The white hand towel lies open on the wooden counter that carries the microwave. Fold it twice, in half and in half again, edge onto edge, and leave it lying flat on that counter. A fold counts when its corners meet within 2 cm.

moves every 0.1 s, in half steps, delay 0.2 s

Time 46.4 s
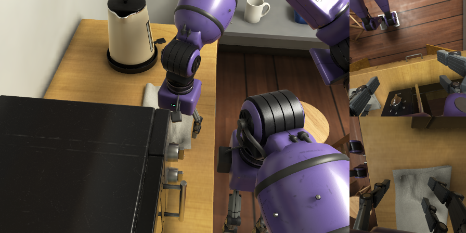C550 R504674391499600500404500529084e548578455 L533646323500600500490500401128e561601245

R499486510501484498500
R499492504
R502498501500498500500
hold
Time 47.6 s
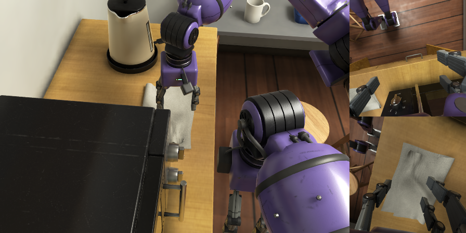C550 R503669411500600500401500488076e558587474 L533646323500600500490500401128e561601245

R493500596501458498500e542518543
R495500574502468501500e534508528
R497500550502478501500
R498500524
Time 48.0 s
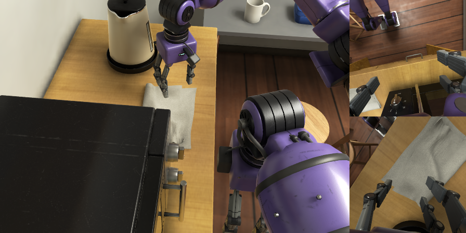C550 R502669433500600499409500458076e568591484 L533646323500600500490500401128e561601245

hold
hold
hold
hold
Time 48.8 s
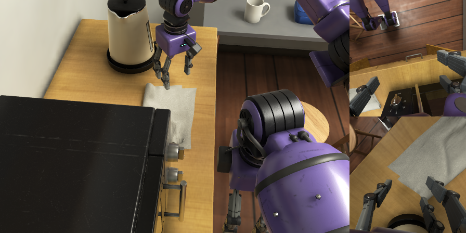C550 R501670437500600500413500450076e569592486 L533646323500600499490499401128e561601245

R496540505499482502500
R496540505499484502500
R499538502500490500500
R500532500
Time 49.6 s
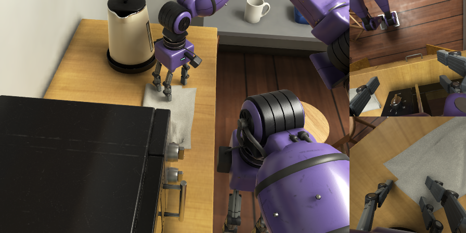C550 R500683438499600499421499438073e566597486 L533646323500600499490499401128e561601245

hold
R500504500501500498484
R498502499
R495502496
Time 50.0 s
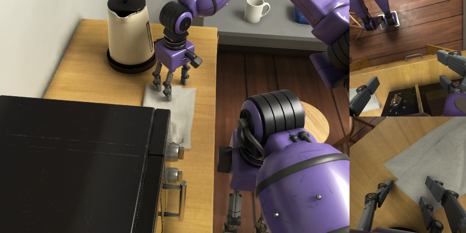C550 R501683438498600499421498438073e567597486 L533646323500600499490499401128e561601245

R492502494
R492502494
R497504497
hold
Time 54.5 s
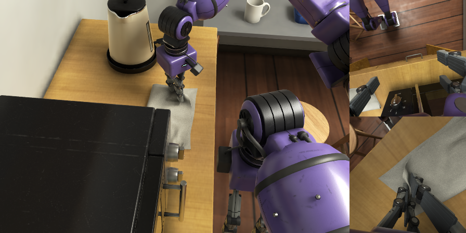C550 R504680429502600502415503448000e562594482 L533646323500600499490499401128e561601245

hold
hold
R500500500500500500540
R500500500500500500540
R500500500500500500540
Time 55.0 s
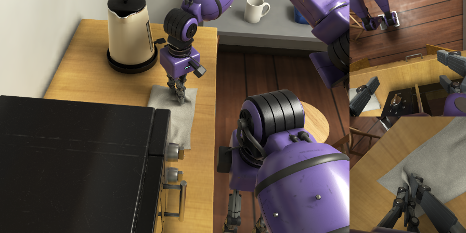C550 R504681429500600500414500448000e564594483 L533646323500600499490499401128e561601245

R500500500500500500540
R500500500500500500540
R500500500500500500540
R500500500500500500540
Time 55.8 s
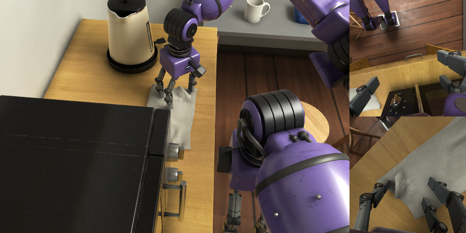C550 R504681429500600500414500448084e564594483 L533646323500600499490499401128e561601245

R512502507
R524502515
R535502521
R542502525
R542502525
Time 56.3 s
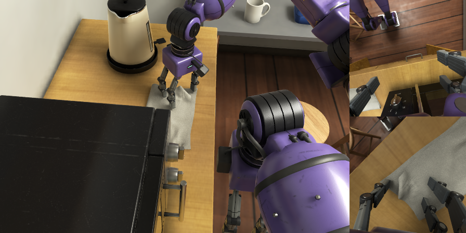C550 R508682431500600500415500448084e568595486 L533646323500600500490500401128e561601245

R539502525
R538502524
R531500519
R508482499498494499500e510490501
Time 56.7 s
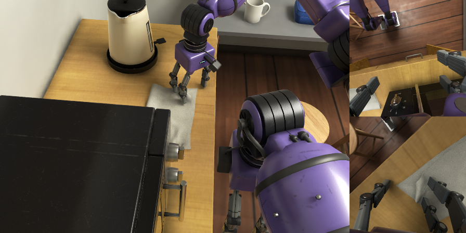C550 R517682436499600500414500448083e578597492 L533646323500600500490500401128e561601245

R483462480500488497500
R468450470501486498500
R464450468500486500500
R471460473500488500500
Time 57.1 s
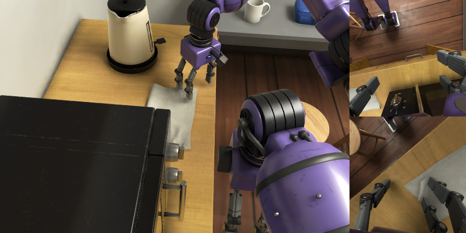C550 R517676435500600500418500443083e576594490 L533646323500600499490499401128e561601245

R480474480500492500500
R491486489
hold
hold
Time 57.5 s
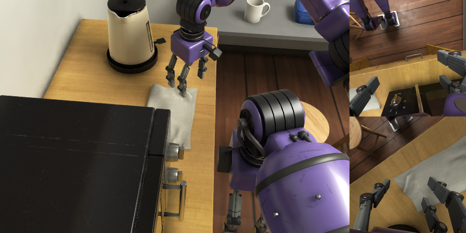C550 R512669430500600500422500437084e572591487 L533646323500600499490499401128e561601245

hold
R489516501497500503500
R480532502495500506500
R477544502492500509500
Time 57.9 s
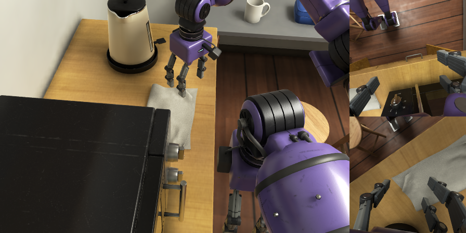C550 R511670430499600499422499437083e571592487 L533646323500600500490499401128e561601245

R477550499492500509500
R484544497e488506495
R488532495e487504494
R488514490500500503500e486500491
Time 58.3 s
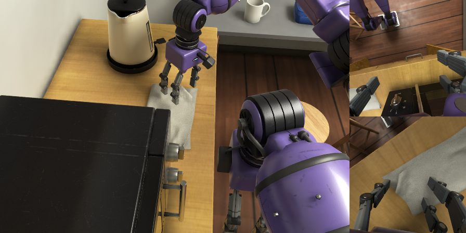C550 R506680430494600495422492437083e570595487 L533646323500600499490499401128e561601245

R486504488e485500490
R485490487e489494491
R488480490
R488476490
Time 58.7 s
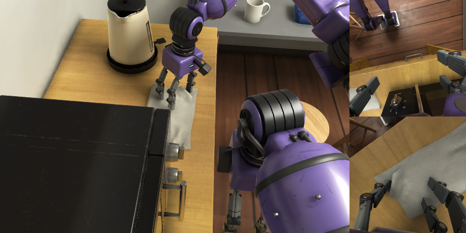C550 R503681427493600495423492437084e567595485 L533646323500600499490499401128e561601245

R486476488
R482482485
R475490479
R474496478
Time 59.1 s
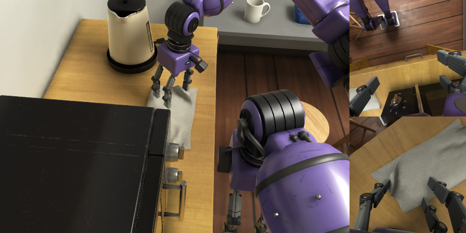C550 R500676425493600495423491437084e564593483 L533646323500600499490499401128e561601245

R474502478
R475504479
R479504482
R488502490
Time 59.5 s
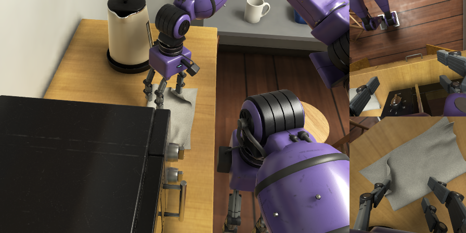C550 R494676420493600495423492437084e558593478 L533646323500600499490499401128e561601245

R495502496
hold
hold
R509494508501500498496
R520488517503500497500
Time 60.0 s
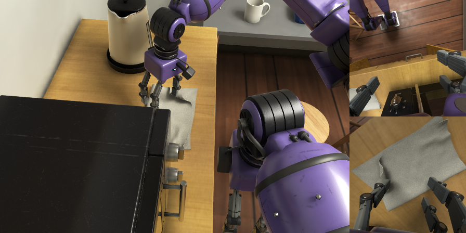C550 R492676419493600495423492437084e557593477 L533646323500600499490499401128e561601245

R528488523504500495500
R531494526505500494500
R532504527505500494500e518494513
R531514526504500493500
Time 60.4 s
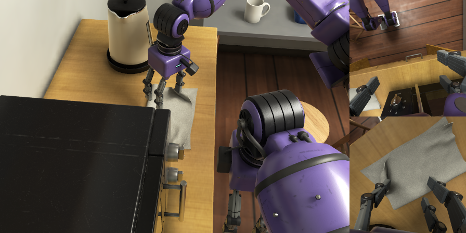C550 R497674422496600497422495437080e561593480 L533646323500600500490500401128e561601245

R523522519502500494500
R515528513503500497500
R509528508
R506524505
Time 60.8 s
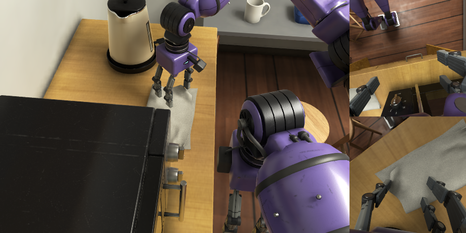C550 R503678427500600500422500437079e563593482 L533646323500600500490500401128e561601245

R505514504
hold
hold
hold
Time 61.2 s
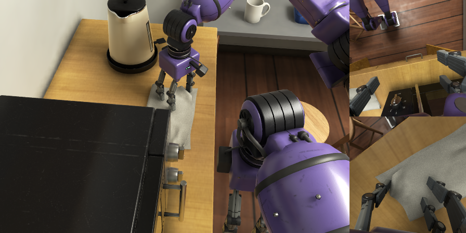C550 R504682428500600500422500437079e563595483 L533646323500600499490499401128e561601245

hold
R505496504500500500481
R508492506
R503486503
R494480495
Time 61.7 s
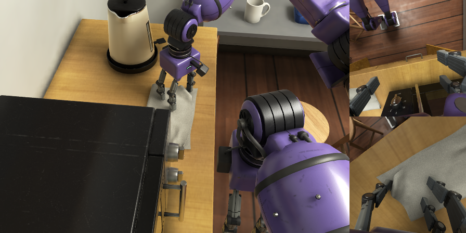C550 R505681429500600500422500437078e564595484 L533646323500600499490499401128e561601245

R488476490
R485478487
R483484486
R483492486
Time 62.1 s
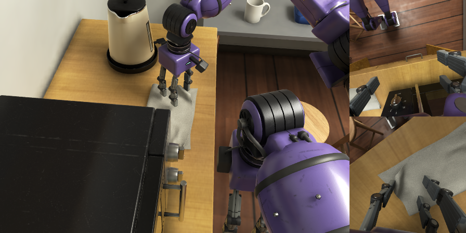C550 R503677427500600500422500437060e563593482 L533646323500600499490499401128e561601245

R486508488
R492522494e489500491
R497528497
R498524499
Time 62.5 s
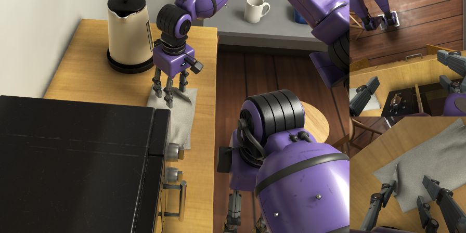C550 R500678425500600500422500437061e560593479 L533646323500600499490499401128e561601245

R500514500
hold
hold
R500500500500500500490
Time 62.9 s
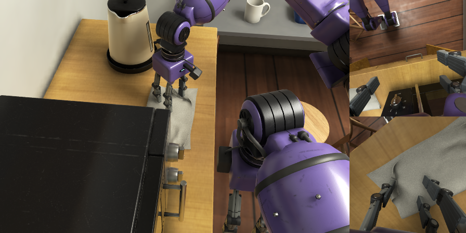C550 R500681425500600500422500437061e559594479 L533646323500600499490499401128e561601245

R502500501500500500490
R502500501500500500490
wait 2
R500500500500500500490
R500500500500500500490
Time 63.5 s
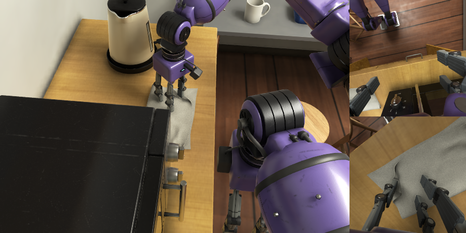C550 R500681425500600500422500437050e559594479 L533646323500600499490499401128e561601245

R500500500500500500490
R500500500500500500490
R500500500500500500490
R500500500500500500490
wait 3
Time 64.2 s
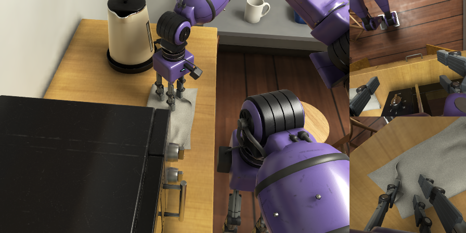C550 R500681425500600500422500437041e559594479 L533646323500600499490499401128e561601245

R500500500500500500490
R500500500500500500490
R500500500500500500476
hold
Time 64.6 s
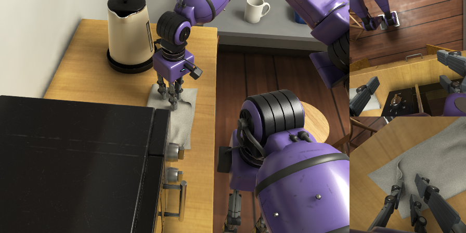C550 R500681425500600500422500437020e559594479 L533646323500600499490499401128e561601245

hold
hold
hold
hold
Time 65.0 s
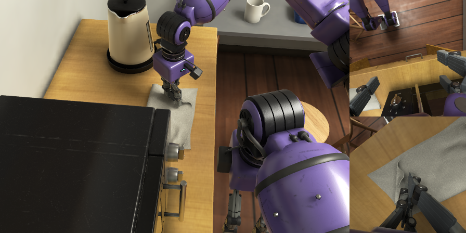C550 R500681425500600500422500437000e559594479 L533646323500600499490499401128e561601245

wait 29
R503500503
R508500506
R509500508
R509500508
R509500508
R509500508
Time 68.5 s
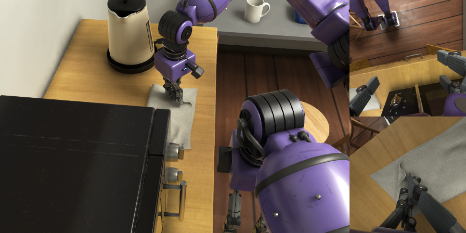C550 R502681426500600500422500437000e561594481 L533646323500600499490499401128e561601245

R508500506
R505500504
hold
hold
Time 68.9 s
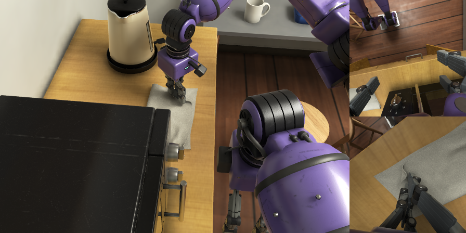C550 R503681428500600500422500437000e563594482 L533646323500600499490499401128e561601245

R503494500500502500500
R508486499
R514486499500502500500
R520490498500504500500
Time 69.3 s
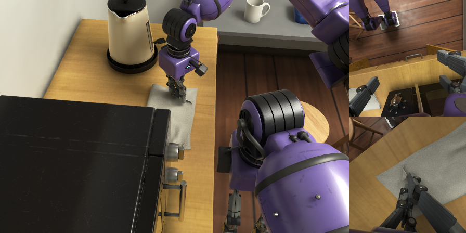C550 R504680428500600500422500438000e563594483 L533646323500600499490499401128e561601245

R521494497500504500500
R518498497
R510500498
hold
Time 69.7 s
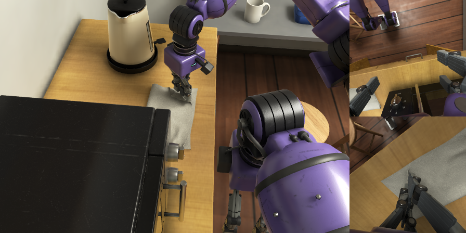C550 R509678427500600500420500439000e566593484 L533646323500600499490499401128e561601245

hold
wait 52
R494500501500500500540
R488500498500500500540
R486500498500498500540
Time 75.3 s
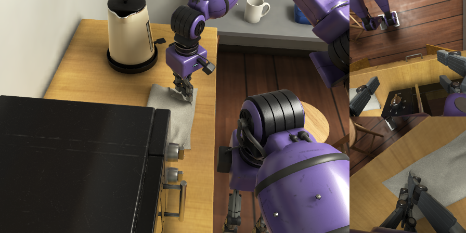C550 R509678427500600500420500439000e566593484 L533646323500600499490499401128e561601245

R484500500500496500540
R484500500500498500540e492494491
R484500500500498500540
R484498500500498500538
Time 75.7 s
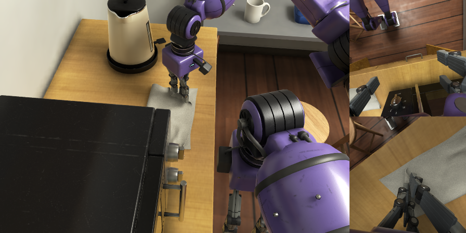C550 R506678427500600500421500438015e564593482 L533646323500600499490499401128e561601245

R487500500500498500500
R493500499
hold
hold
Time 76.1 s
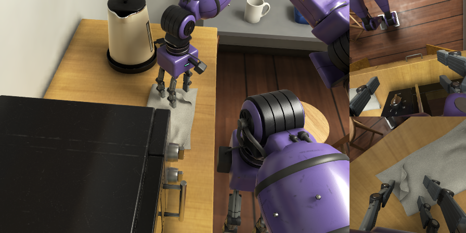C550 R502678427500600500422500437062e562593481 L533646323500600499490499401128e561601245

R497486500500502500464
R496476499500504500500
R496490499500506500500
R496512499500508500500
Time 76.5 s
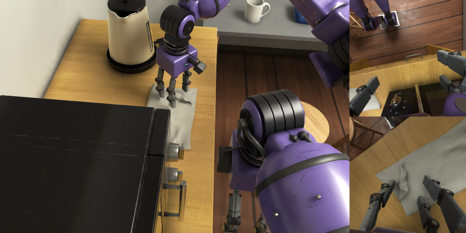C550 R502676427500600500422500438062e562592481 L533646323500600499490499401128e561601245

R497524500
R499526502
R500526500
R500522500
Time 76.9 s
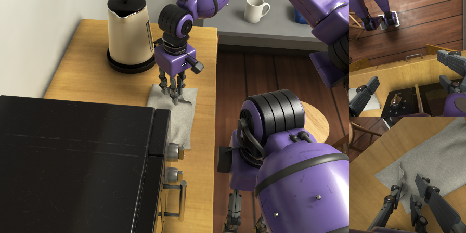C550 R501679427500600500419500441026e561594481 L533646323500600499490499401128e561601245

R500514500
hold
hold
R503504503500500500540
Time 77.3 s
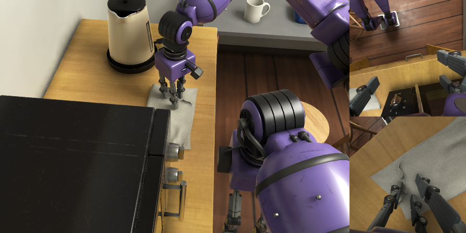C550 R501682426500600500419500441026e560595481 L533646323500600499490499401128e561601245

R506504505500500500540
R511506509500500500540
R517506511500500500540
R520506514500500500540e518496513
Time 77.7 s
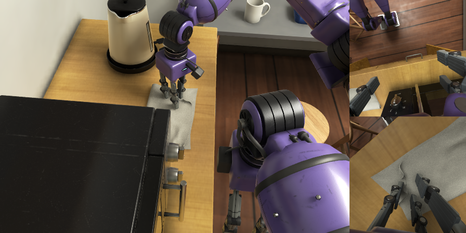C550 R502682427500600500419500441029e561595482 L533646323500600500490500401128e561601245

R517508514500500500540
R515510513500500500532
R515510513
R512510510
